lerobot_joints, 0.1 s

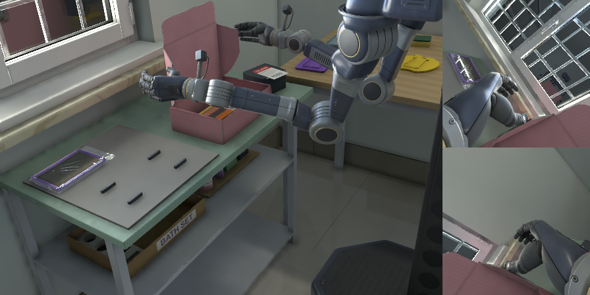R joints -30 23 32 88 -13 -17 91, 679 -162 235, 84 54 0, 54 -84 -1, 55, tips 16 9 125, 21 79 125, 4 79 125, -12 80 122, -27 82 109. L joints -24 28 50 87 38 -28 33, 679 270 234, 84 -54 0, -54 -84 0, 54, tips 16 -10 124, 21 -79 125, 4 -79 125, -12 -80 121, -27 -82 110. Torso joints 558. Base. Camera -271 1224 747, 53 -68 -51, -82 -57 -7
{"right_j1.pos": -29.7, "right_j2.pos": 22.7, "right_j3.pos": 32.4, "right_j4.pos": 88.0, "right_j5.pos": -12.8, "right_j6.pos": -17.2, "right_j7.pos": 90.7, "right_grip.pos": 57, "right_thumb_x.pos": 15.7, "right_thumb_y.pos": 9.3, "right_thumb_z.pos": 124.9, "right_index_x.pos": 20.9, "right_index_y.pos": 79.2, "right_index_z.pos": 125.4, "right_middle_x.pos": 4.1, "right_middle_y.pos": 79.5, "right_middle_z.pos": 125.2, "right_ring_x.pos": -12.4, "right_ring_y.pos": 79.9, "right_ring_z.pos": 121.7, "right_little_x.pos": -27.2, "right_little_y.pos": 82.2, "right_little_z.pos": 109.1, "left_j1.pos": -24.0, "left_j2.pos": 28.3, "left_j3.pos": 50.1, "left_j4.pos": 86.7, "left_j5.pos": 37.9, "left_j6.pos": -27.7, "left_j7.pos": 33.2, "left_grip.pos": 57, "left_thumb_x.pos": 15.6, "left_thumb_y.pos": -9.6, "left_thumb_z.pos": 124.5, "left_index_x.pos": 21.0, "left_index_y.pos": -79.1, "left_index_z.pos": 125.4, "left_middle_x.pos": 3.8, "left_middle_y.pos": -79.0, "left_middle_z.pos": 125.2, "left_ring_x.pos": -12.4, "left_ring_y.pos": -80.1, "left_ring_z.pos": 121.5, "left_little_x.pos": -27.4, "left_little_y.pos": -82.4, "left_little_z.pos": 109.5, "t1.pos": 558.0, "forward.pos": 0.0, "left.pos": 0.0, "turn_left.pos": 0.0}

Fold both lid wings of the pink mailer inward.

{"right_j1.pos": -26.8, "right_j2.pos": 21.4, "right_j3.pos": 27.5, "right_j4.pos": 88.5, "right_j5.pos": -7.5, "right_j6.pos": -17.1, "right_j7.pos": 87.6, "right_grip.pos": 63, "right_thumb_x.pos": 14.8, "right_thumb_y.pos": 4.8, "right_thumb_z.pos": 124.6, "right_index_x.pos": 20.9, "right_index_y.pos": 79.5, "right_index_z.pos": 125.5, "right_middle_x.pos": 4.1, "right_middle_y.pos": 79.4, "right_middle_z.pos": 125.0, "right_ring_x.pos": -12.5, "right_ring_y.pos": 79.7, "right_ring_z.pos": 121.7, "right_little_x.pos": -27.1, "right_little_y.pos": 82.3, "right_little_z.pos": 109.0, "left_j1.pos": -23.4, "left_j2.pos": 27.2, "left_j3.pos": 48.2, "left_j4.pos": 87.1, "left_j5.pos": 41.1, "left_j6.pos": -29.7, "left_j7.pos": 31.5, "left_grip.pos": 61, "left_thumb_x.pos": 15.6, "left_thumb_y.pos": -5.4, "left_thumb_z.pos": 124.3, "left_index_x.pos": 20.6, "left_index_y.pos": -79.7, "left_index_z.pos": 125.5, "left_middle_x.pos": 3.6, "left_middle_y.pos": -79.1, "left_middle_z.pos": 125.2, "left_ring_x.pos": -12.4, "left_ring_y.pos": -79.6, "left_ring_z.pos": 121.5, "left_little_x.pos": -27.4, "left_little_y.pos": -83.0, "left_little_z.pos": 109.5, "t1.pos": 557.9, "forward.pos": 0.1, "left.pos": 0.1, "turn_left.pos": 0.0}
